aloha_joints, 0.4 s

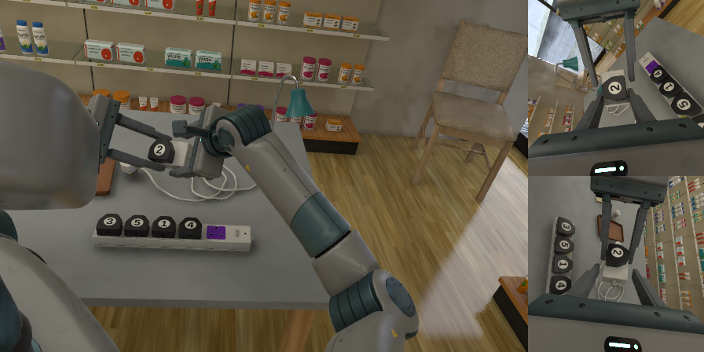R joints 73 -15 -65 87 -118 67 -48, 506 403 189, 9 77 -63, 60 47 65, 76. L joints -37 64 55 136 -97 54 -46, 484 442 179, 80 -35 -49, -60 -46 -65, 54. Torso joints 599. Camera 57 -197 691, 63 51 -59, 69 -71 13
[-0.640, 1.113, 0.952, 2.382, -1.702, 0.951, -0.794, 0.43, 1.282, -0.254, -1.130, 1.517, -2.060, 1.172, -0.837, 0.60, 0.599]

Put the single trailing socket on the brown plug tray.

[-0.639, 1.091, 0.964, 2.399, -1.777, 0.974, -0.667, 0.35, 1.316, -0.182, -1.086, 1.634, -2.015, 1.234, -0.789, 0.60, 0.599]
